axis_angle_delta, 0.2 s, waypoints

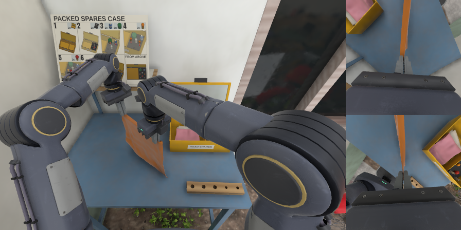R 409 66 264, 6 6 -100, 73 -68 0, 2. L 565 230 264, -7 -5 -100, -73 68 1, 2. Base. Head 0 41. Camera 57 1 697, 75 0 -66, 0 -100 0

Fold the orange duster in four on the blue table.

right position: -0.4 0.3 -0.6; rotation: -0.61 0.37 0.70 0.1; gripper: 0.2
left position: -0.3 0.4 -0.5; rotation: -0.42 -0.79 -0.44 0.4; gripper: 0.3
base: 0.0 0.0 0.0
